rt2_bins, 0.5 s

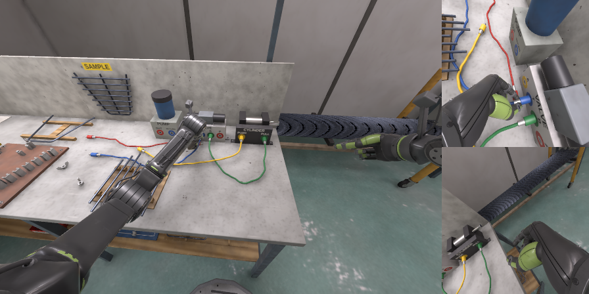R 518 -333 206, 39 70 -59, 67 -66 -34, 14, tips 15 26 125, 15 67 125, 6 43 74, -10 40 66, -21 39 59. L 684 167 51, 64 -37 -67, 2 -87 49, 0, tips 16 -40 123, 17 -60 126, 7 -45 63, -10 -43 56, -22 -41 51. Base. Camera 107 7 552, 72 7 -69, 10 -99 0

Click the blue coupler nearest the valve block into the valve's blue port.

0 128 128 128 128 128 128 217 128 128 128 128 128 128 128 128 128 128 128 128 128 128 128 119 130 145 130 128 128 241 127 151 136 125 106 136 128 128 130 128 129 129 128 129 128 128 128 128
